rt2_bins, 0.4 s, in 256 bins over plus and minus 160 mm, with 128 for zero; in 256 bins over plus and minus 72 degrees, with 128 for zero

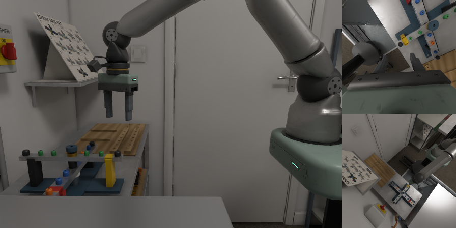R 628 10 237, 1 0 -100, 90 -44 1, 60. Base. Camera 477 710 403, -1 -97 -23, -100 0 1

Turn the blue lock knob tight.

0 98 128 134 128 128 128 116 128 128 128
